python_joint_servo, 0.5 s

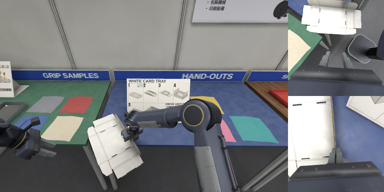R joints -20 60 16 82 132 -43 -150, 533 76 834, 22 12 -97, 54 -84 2, 2. L joints 43 9 3 100 13 63 -106, 380 400 974, 23 -41 -89, -86 -51 1, 40. Torso joints 483. Base. Camera 59 2 1511, 80 0 -61, 0 -100 0
right.servo_j([-0.345, 1.051, 0.271, 1.437, 2.298, -0.750, -2.625])
right.gripper.move(0.002)
left.servo_j([0.748, 0.164, 0.060, 1.751, 0.220, 1.107, -1.855])
left.gripper.move(0.040)
torso.move(0.483)
base.move(0.000, 0.000, 0.000)

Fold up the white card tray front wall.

right.servo_j([-0.304, 1.062, 0.292, 1.429, 2.289, -0.752, -2.707])
right.gripper.move(0.012)
left.servo_j([0.746, 0.165, 0.061, 1.749, 0.219, 1.108, -1.851])
